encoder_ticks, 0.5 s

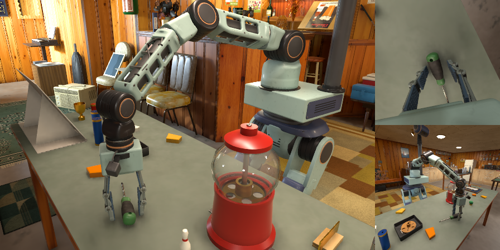R joints 6 72 27 59 -33 56 -51, 669 76 23, 0 -1 -100, 96 -29 0, 61. Torso joints 379. Base. Camera 864 665 486, -51 -78 -36, -84 55 0
2117,2867,2360,2719,1677,2687,1472,61,379,0,0,2048

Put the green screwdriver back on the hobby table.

2121,2846,2364,2733,1681,2693,1473,60,379,0,0,2048
